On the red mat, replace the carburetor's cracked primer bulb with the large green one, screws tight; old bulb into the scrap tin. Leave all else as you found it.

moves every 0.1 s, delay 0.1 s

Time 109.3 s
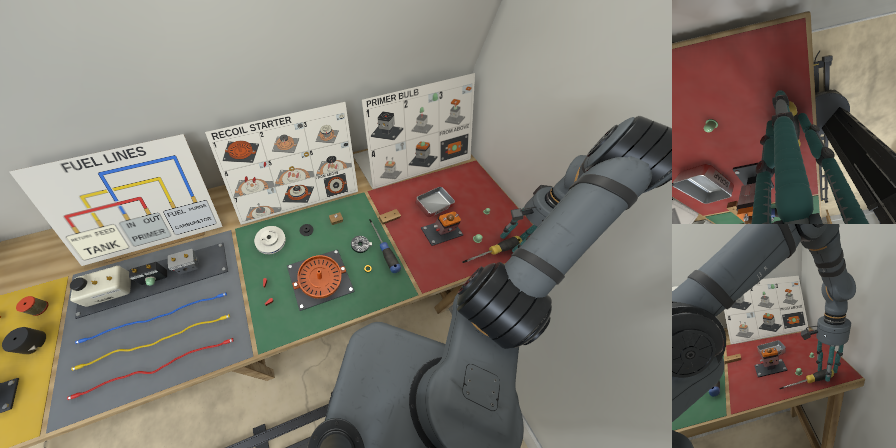C557 R640684358500600500577500437048e609569327

R499469500500499500516
R494472501500495500500
R488478502499490500500
R481486504499484500500
R475492505500479500500
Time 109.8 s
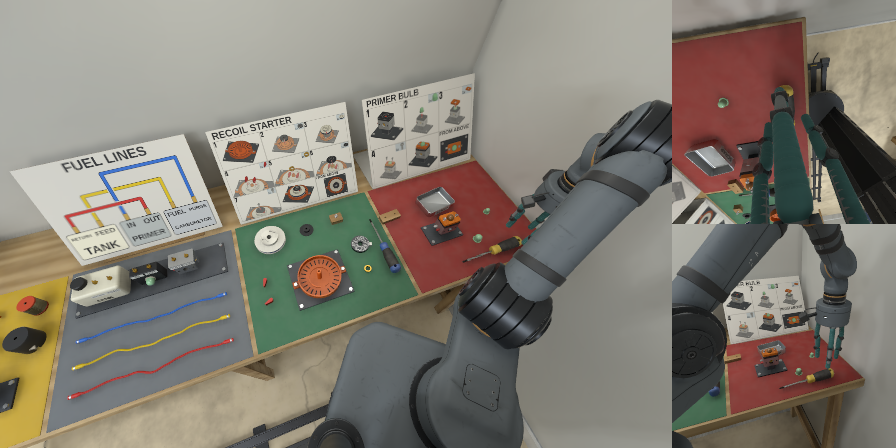C557 R636670359501600500584500445064e603561324

R468494506500473500500
R462494507500468500500
R459494507499466501500
R459494507499466501500
R459494507500466501500
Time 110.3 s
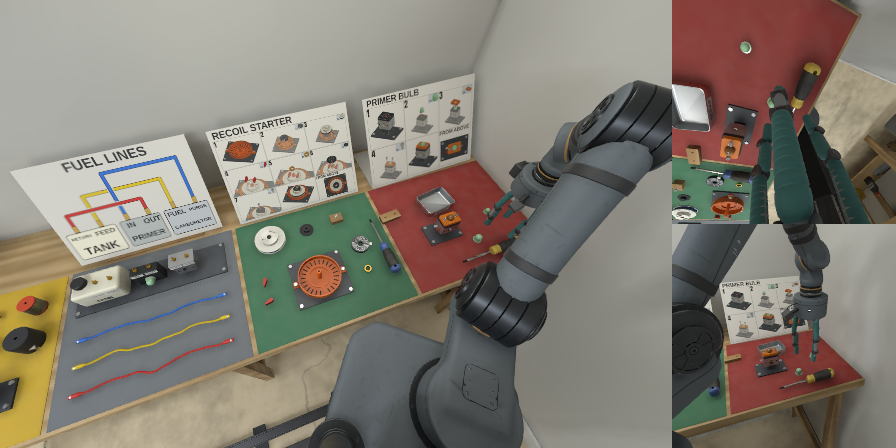C557 R617667362501600500600499498064e591555325

R459494507500466500500
R460494507500466500500
R460494508500466501500
R465494507500470501500
R471495505499475501500
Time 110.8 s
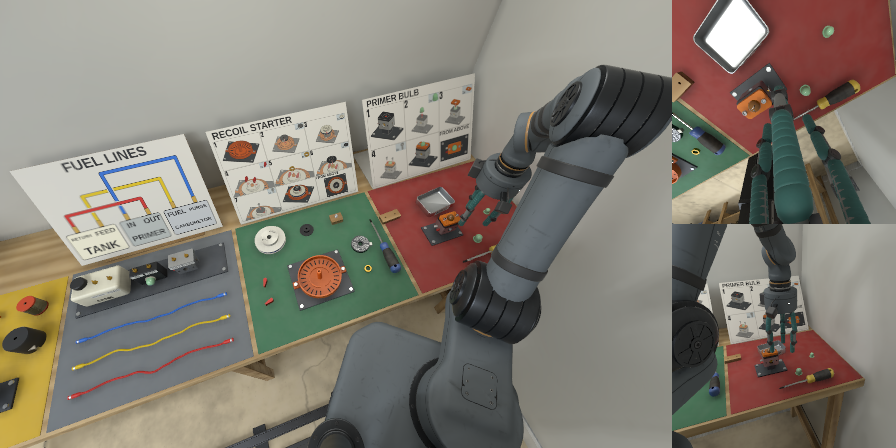C557 R595663366500600501581499558064e578551324

R481497503499484500500
R490499502500491500500
R495500501500496501500
R498500500500498501500
R499500500
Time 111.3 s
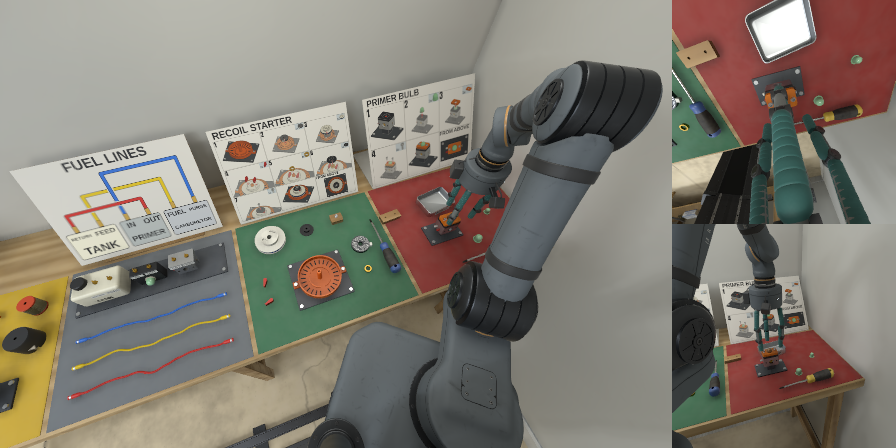C557 R588662368500600500566500575064e575550325

hold
hold
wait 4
R501500501
hold
hold
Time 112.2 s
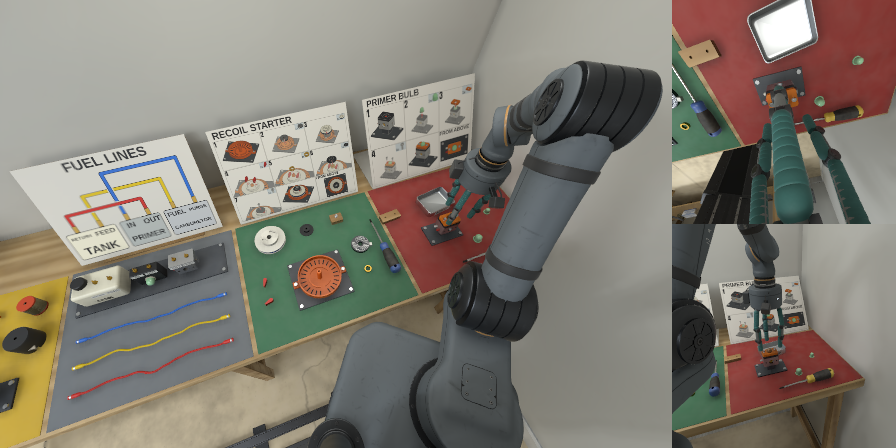C557 R588662368500600500566500575064e575550325

hold
R500504500500499500500
R500509500
R500515501
R500518501
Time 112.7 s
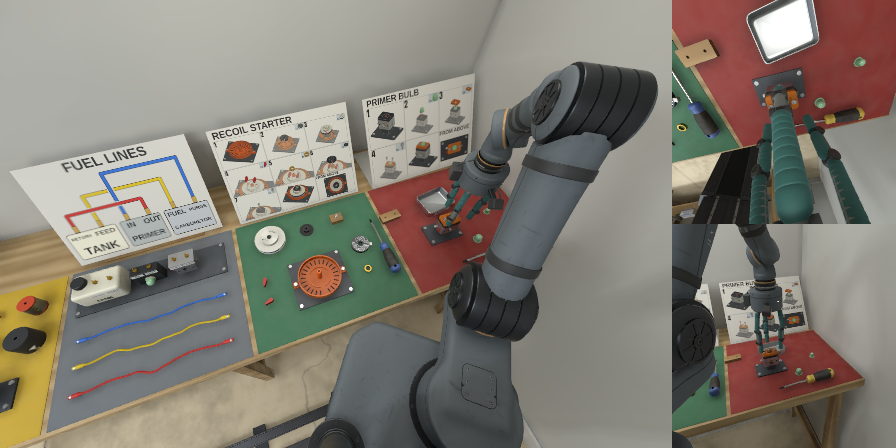C557 R588666368500600500565500576064e576552327

R500516500
R500511500
R500506500
hold
hold
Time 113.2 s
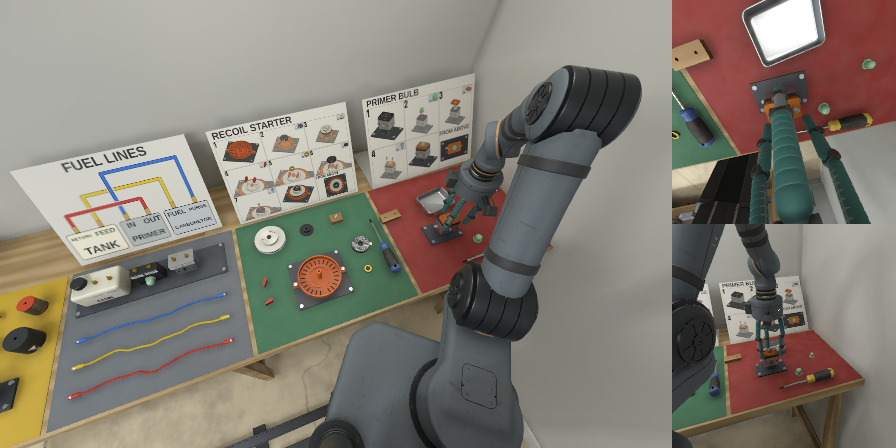C557 R588671368500600500565500576064e577554330

R500500500500500500480
hold
hold
hold
hold
